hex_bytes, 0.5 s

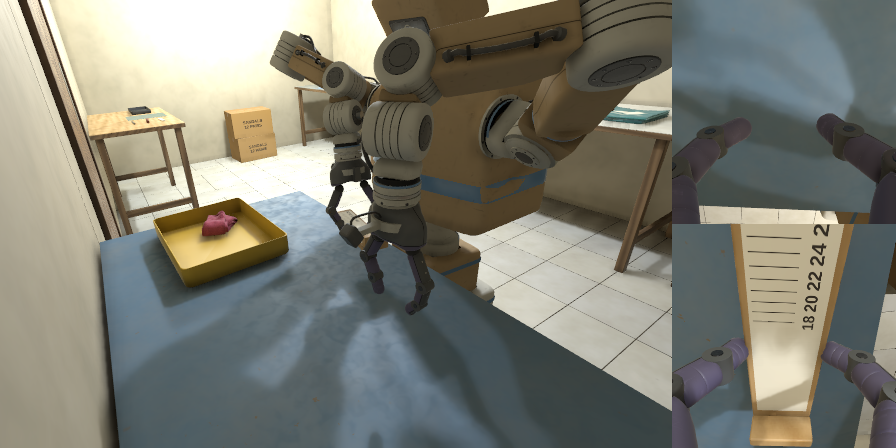R 27 364 748, 8 98 -19, 92 0 38, 49, tips 0 -33 146, 0 33 146. L 68 328 437, 0 100 1, -62 0 78, 46, tips 0 31 146, 0 -31 146. Base. Camera 450, -2 43 90, 100 5 0

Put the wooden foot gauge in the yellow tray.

9AE49174D8EA800C5BB99800800800800800800800800800800800800A34800800800800800800800800800
